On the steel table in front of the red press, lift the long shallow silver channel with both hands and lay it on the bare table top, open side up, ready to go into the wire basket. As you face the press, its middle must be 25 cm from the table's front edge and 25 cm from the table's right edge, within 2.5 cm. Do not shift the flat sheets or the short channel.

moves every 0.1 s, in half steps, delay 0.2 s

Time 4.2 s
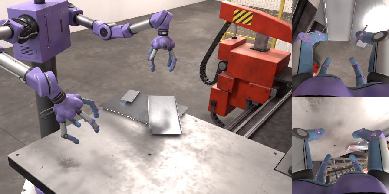C527 R440687542552582523548450572116t500427679i562500679m500562679r438500679 L526668679501600493432495427118t500574679i564500679m500436679r436500679

R536512505499500467500t500512500i488500500m500488500r512500500 L510514501497498500500t500488500i487500500m500513500r513500500
R537508503498502466500t500512500i488500500m500488500r512500500 L510516501496498499500t500488500i487500500m500513500r513500500
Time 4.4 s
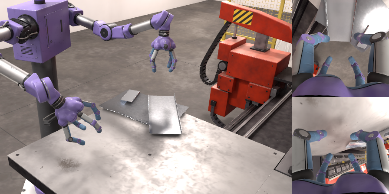C527 R444689542561576523542445572101t500434679i554500679m500554679r446500679 L527670680501600491433494426103t500567679i556500679m500444679r444500679

R537506506497504468500t500512500i488500500m500488500r512500500 L510514504496498499500t500487500i487500500m500513500r513500500
R537500506497506468500t500512500i488500500m500488500r512500500 L510514504496498499500t500487500i487500500m500513500r513500500
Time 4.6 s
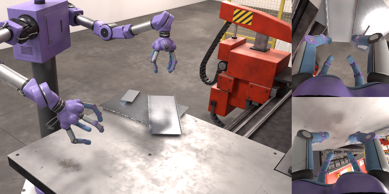C527 R448689543570568523535440572086t500442679i547500679m500547679r453500679 L528671680501599490433493426088t500559679i549500679m500451679r451500679

R539498505495508466500t500512500i489500500m500489500r511500500 L511514502t500487500i488500500m500512500r512500500
R537494503494510468500t500512500i494500500m500494500r506500500 L510516504496500499500t500487499i494500499m500506499r506500499
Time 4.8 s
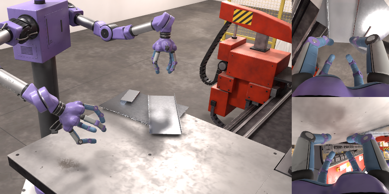C527 R452690543577560520529438572070t500450679i540500679m500540679r460500679 L529673680501599488434492425071t500550679i541500679m500459679r459500679

R534490503494514471500t500512500i496500500m500496500r504500500 L509514502496498499500t500487499i496500499m500504499r504500499
R531490504493516472500t500502499i495500498m500495498r505500498 L509514502496498499500t500497498i492500497m500508497r508500497
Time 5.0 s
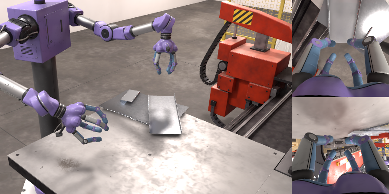C527 R456689544585551517524436573056t500458679i533500679m500533679r467500679 L530674680501599487434491425055t500542679i534500679m500466679r466500679

R530488502493518472500t500508496i485500493m500484493r516500493 L510514501496498499500t500492496i483500493m500517493r517500493
R530488502493520475500t500503499i496500498m500496498r504500498 L510516501t500497499i496500498m500504498r504500498
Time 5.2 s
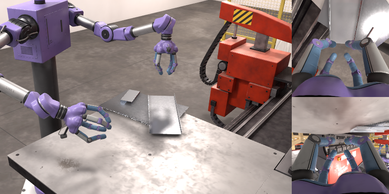C527 R460687544590542512521435573047t500465679i531500679m500531679r469500679 L531676681502599485435490425046t500534678i532500679m500468679r468500679

R528486501493524478500t500511497i489500495m500489495r511500495 L510514504496498499500t500489497i490500495m500510495r510500495
R527488503493526481500t500515493i482500490m500482490r518500490 L510514504t500501503i510500505m500490505r490500505
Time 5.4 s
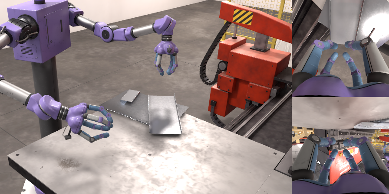C527 R463686543594534505520435574035t500468676i523500675m500523675r477500675 L532677681502599484435489425033t500531676i522500675m500478675r478500675

R523488504492528485500t500499503i509500504m500509504r491500504 L510514504496500499500t500501501i500500501m500500501r500500501
R522490509492530491500 L509514502496498499500t500505503i510500504m500490504r490500504
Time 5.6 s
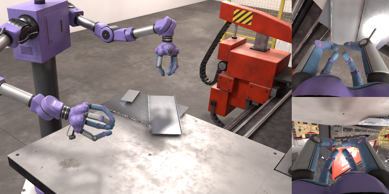C527 R466684543596527495521436573026t500473675i519500674m500519674r481500674 L533679681502598483436488424026t500526675i520500674m500480674r480500674

R519496514494530498500 L510514504496498499500i506500502m500494502r494500502
R520502523498530506500t500497501 L510514501496498499500t500501501
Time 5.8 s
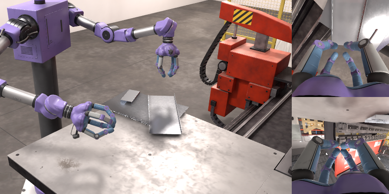C527 R468683543596522485526437573025t500475676i520500674m500520674r480500674 L534680681503598482436488425034t500529677i525500677m500475677r475500677

R522508535500528516500 L510516501
R521510548501520523500 L510516504497498497500
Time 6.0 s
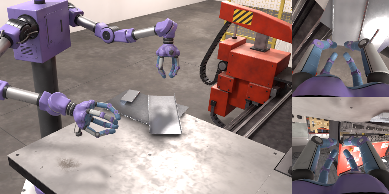C527 R469683543595521477531437572039t500470679i529500678m500529678r471500678 L535682681503598480436487424039t500531679i528500678m500472678r472500678

R522508554500512527500 L510514504495498496500
R524504558500504530500 L509514502496500499500
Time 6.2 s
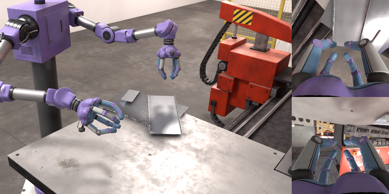C527 R472684548590528466544440567042t500469679i530500679m500531679r469500679 L536684682503598479436486424041t500531679i530500679m500470679r470500679

R525500557501498533500 L511514502496500499500
R529496549501494533500 L510514504496498499500
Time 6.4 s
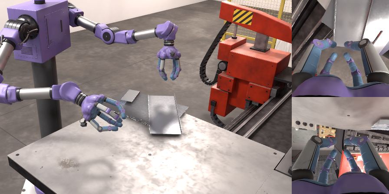C527 R474685554585537463552445566042t500469679i531500679m500531679r469500679 L537685682505597478437486424041t500531679i531500679m500470679r469500679

R534494540500490530500 L509516502496498499500
R539494529500490530500 L509516502496498499500
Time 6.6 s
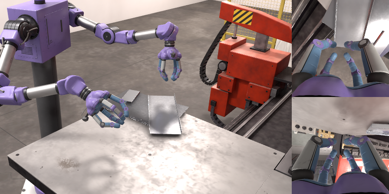C527 R476686559581547464557452566042t500469679i531500679m500531679r469500679 L539687682505597476437485424041t500531679i531500679m500470679r469500679

R544496520500490530500 L510516501496498499500
R552500514502492531500 L510514504497498497500
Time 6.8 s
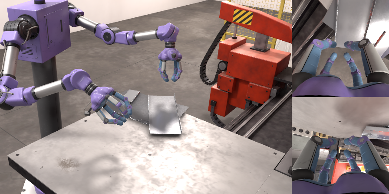C527 R480685564577555468559458569042t500469679i531500679m500531679r469500679 L540688682505597475437484424041t500531679i531500679m500470679r469500679

R556508506503494532500 L510514504497498497500
R558516506506498532500 L509516502496498499500
